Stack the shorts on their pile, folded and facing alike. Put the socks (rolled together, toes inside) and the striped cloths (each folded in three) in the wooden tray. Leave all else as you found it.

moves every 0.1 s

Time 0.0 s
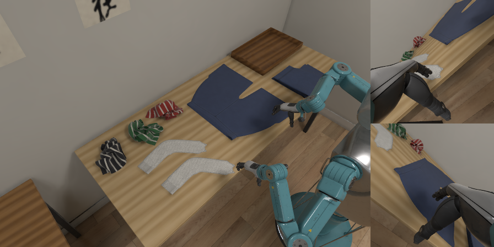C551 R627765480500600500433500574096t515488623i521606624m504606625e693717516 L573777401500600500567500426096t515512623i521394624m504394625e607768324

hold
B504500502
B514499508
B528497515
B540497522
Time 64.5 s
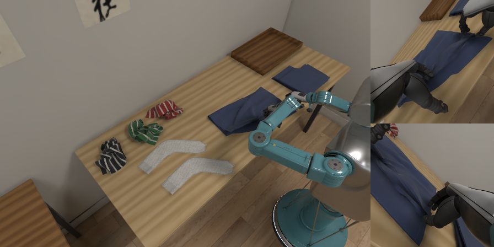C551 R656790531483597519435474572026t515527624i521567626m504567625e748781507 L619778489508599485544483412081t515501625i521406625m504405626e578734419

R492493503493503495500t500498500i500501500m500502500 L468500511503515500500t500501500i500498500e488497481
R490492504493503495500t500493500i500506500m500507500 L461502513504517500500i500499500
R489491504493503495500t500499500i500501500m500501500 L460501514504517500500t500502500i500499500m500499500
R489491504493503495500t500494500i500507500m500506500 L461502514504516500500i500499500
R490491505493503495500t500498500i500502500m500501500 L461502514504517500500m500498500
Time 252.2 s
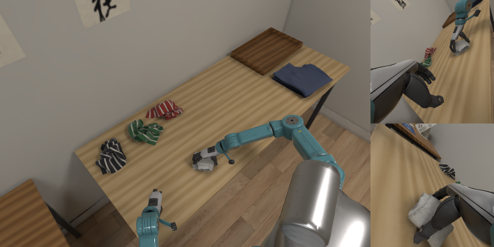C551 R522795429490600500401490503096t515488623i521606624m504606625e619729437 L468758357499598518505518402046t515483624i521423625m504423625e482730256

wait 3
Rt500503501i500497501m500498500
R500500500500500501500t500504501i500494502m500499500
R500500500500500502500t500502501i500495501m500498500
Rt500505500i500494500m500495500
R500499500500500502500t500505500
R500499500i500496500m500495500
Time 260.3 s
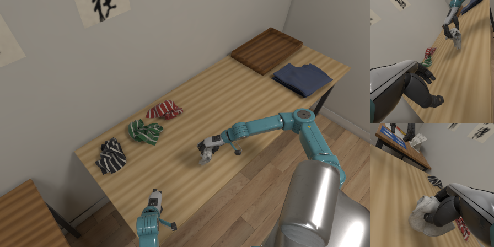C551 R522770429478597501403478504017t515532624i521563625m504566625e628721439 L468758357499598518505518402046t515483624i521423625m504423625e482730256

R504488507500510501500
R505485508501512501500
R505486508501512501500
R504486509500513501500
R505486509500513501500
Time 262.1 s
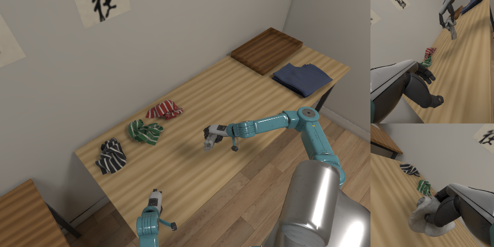C551 R527755438477597512415474546017t514532623i521562625m504566625e630718439 L468758357499598518505518402046t515483624i521423625m504423625e482730256

B501495499
B501490499
B502485499
B503480498
B503476498
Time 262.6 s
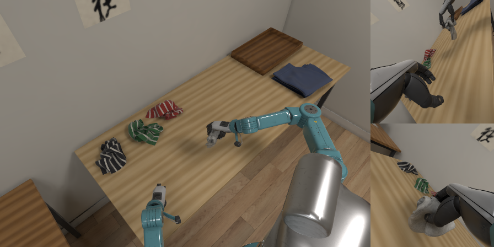C551 R531755445477597512415474546017t514532623i521562625m504566625e634718445 L472758364499598518505518402046t515483624i521423625m504423625e485730262

B504472498
B505468497
B505464496
B505460496
B506457496
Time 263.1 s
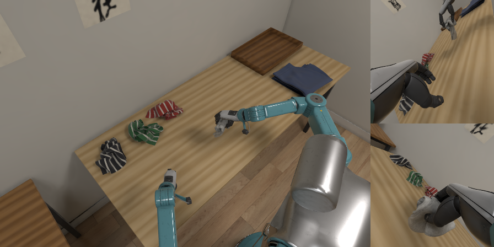C551 R543755463477597512416474547017t514532623i521562625m504566625e645718461 L483758383499598518504518402046t515483624i521423625m504423625e494730279

B507453496
B507449496
B507446496
B507443495
B508441494
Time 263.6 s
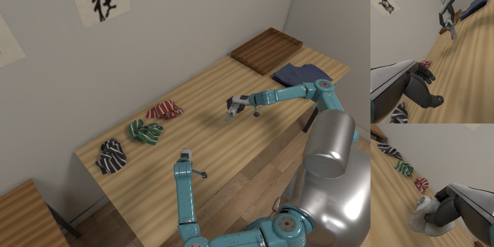C551 R561755490477597513417474549017t513532623i521562625m504566625e662718485 L500758411500598518502518402046t515483624i521423625m504423625e508730306

B509438494
B509435494
B509433494
B509432494
B509430494
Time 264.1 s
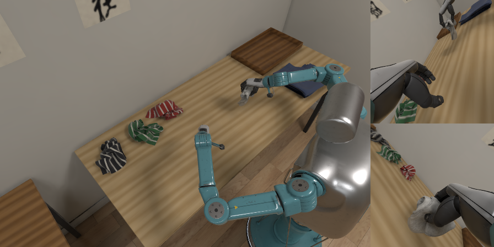C551 R584755523477597513418474551017t513532623i521562625m504566625e685718515 L521758445500598518500518402046t515483624i521423625m504423625e526730340

B510429494
B510428494
B510427493
B510427493
B510427493
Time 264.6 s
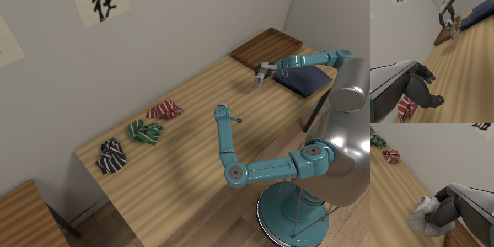C551 R610755559478597514419474553017t513532623i521562625m504566625e711718548 L545758482500598517497518402046t515483624i521423625m504423625e548730377

Rm500497499 B510427494
B510427494
B509428494
B509429493
B509430493
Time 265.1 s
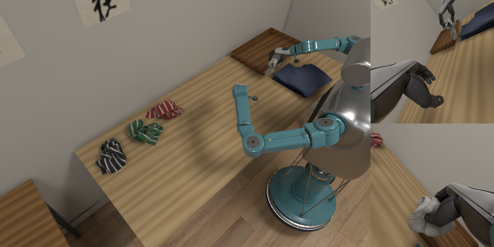C551 R637755593478596514420474555017t513532623i521562625m504566625e738718580 L570758519501598518495518402046t515483624i521423625m504423625e570730413

B510432494
B509433494
B509435494
B508438495
B508441495
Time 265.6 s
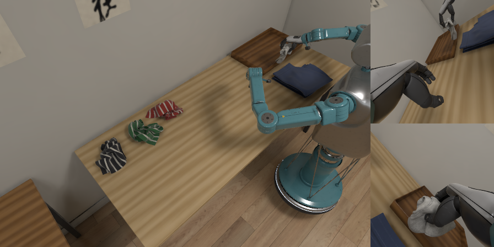C551 R662755624478597515422474556017t513532623i521562625m504566625e763718609 L593758551501598517492517402046t515483624i521423625m504423625e592730446

B508444495
B508446495
B507449495
B506453496
B506457496
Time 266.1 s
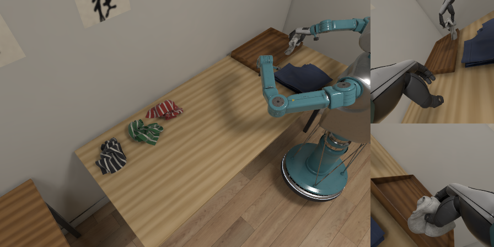C551 R682755648479596515423474558017t513532623i521562625m504566625e783718631 L612758576502598517491517402046t515483624i521423625m504423625e609730472

B505460497
R500500500 B505464497
B505468497
B504473497
B503477498
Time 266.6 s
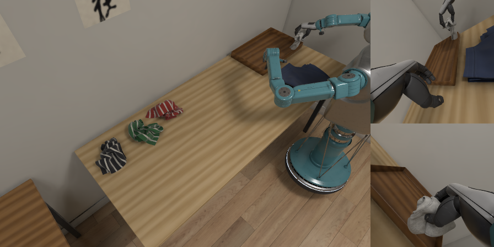C551 R695755663479597515423474559017t513532623i521562625m504566625e797718646 L624758591502598517490517402046t515483624i521423625m504423625e621730488

B502481498
B502485499
B502490499
B501495500
hold
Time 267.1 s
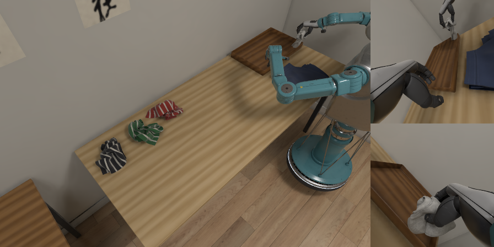C551 R699755667479597516423474559017t513532623i521562625m504566625e802718652 L628758596502598517489517402046t515483624i521423625m504423625e625730494

hold
hold
hold
hold
hold
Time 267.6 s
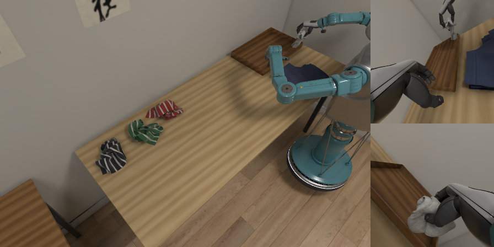C551 R699755667479597516424474559017t513532623i521562625m504566625e802718651 L628758596502598517489518402046t515483624i521423625m504423625e625730494

hold
hold
hold
hold
hold
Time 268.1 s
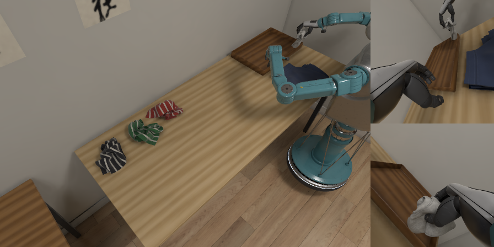C551 R699755667479597516423474559017t513532623i521562625m504566625e802718651 L628758596502598517489518402046t515483624i521423625m504423625e625730494

hold
hold
R494503515501502501500
R487505531501504501500
R484507538501505501500
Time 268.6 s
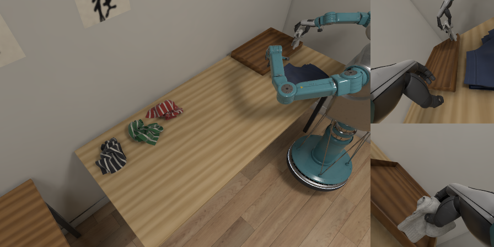C551 R696756675479596517426473561016t513532623i521562625m504566625e799719652 L628758596502598517489517402046t515483624i521423625m504423625e625730494

R484506538502505502500
R484506537503505502500
R484506538502505502500e479503501
R484507538502506502500e476501501
R485506538502506502500
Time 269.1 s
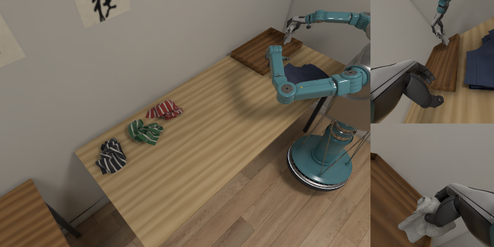C551 R687760695478595522433469567016t513532623i521562625m504566625e787721653 L628758596502598517489517402046t515483624i521423625m504423625e625730494

R484506537502505502500
R485507535502505502500
R489512524
R493516513502501501500
R496519506
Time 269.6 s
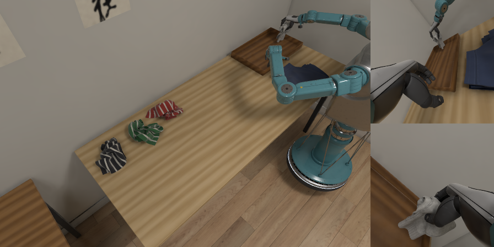C551 R681766708477594525437466569016t513532623i521562625m504566625e775724651 L628758596502598517489518402046t515483624i521423625m504423625e625730494

R496519504
R496519504
R497519504
R500516500
R504513495499501499500
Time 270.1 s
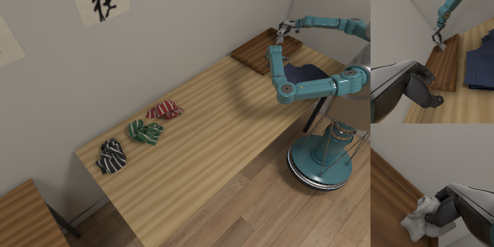C551 R680776709477594525437466570016t513532623i521562625m504566625e772729650 L628758596502598517489518402046t515483624i521423625m504423625e625730494

R506510493
R507510493499500499500
R507511493498500499500
R506510493498500499500
R503506495e503498501
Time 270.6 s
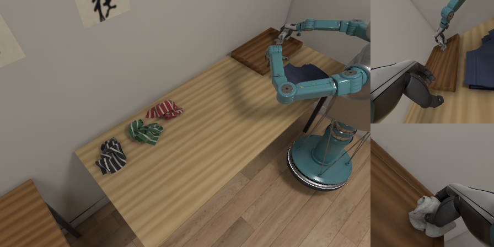C551 R683781705479595523436469571016t513532623i521562625m504566625e776731650 L628758596502598517489518402046t515483624i521423625m504423625e625730494

hold
hold
hold
hold
R504501496
R508503492
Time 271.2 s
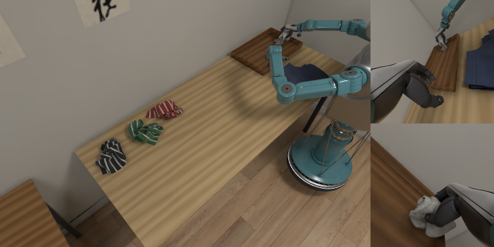C551 R684782704479595523436469571016t513532623i521562625m504566625e777730650 L628758596502598517489518402046t515483624i521423625m504423625e625730494

R510505490
R509505489
R509504490
R509503490
R508505491499500499500
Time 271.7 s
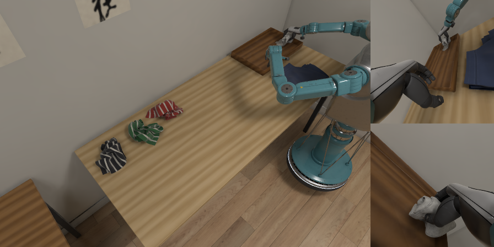C551 R689784699479595523436469571016t513532623i521562625m504566625e784732650 L628758596502598517489518402046t515483624i521423625m504423625e625730494

R507506492
R506507492499500499500
R506507493499500499500
R506507493498500499500
R506507494
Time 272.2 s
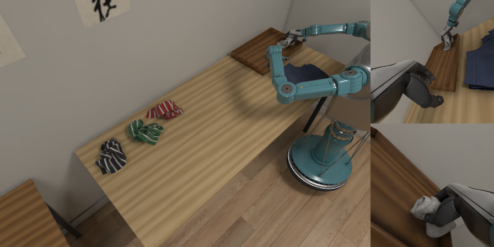C551 R693787695481596521436472571016t513532623i521562625m504566625e787734650 L628758596502598517489518402046t515483624i521423625m504423625e625730494

R504504496499500499500
R501502498
hold
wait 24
R499500500
R498501502496500497500
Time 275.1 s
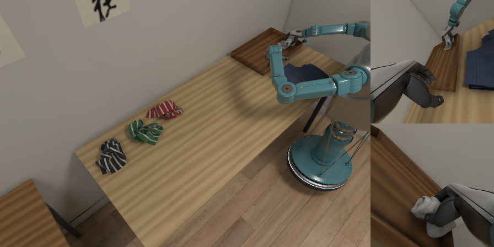C551 R693788694482596520435473571016t513532623i521562625m504566625e788734650 L628758596502598517489518402046t515483624i521423625m504423625e625730494

R497502504492500493500
R496502504490500491500
R496502504490500491500
R496502505490500491500
R496502505490501491500
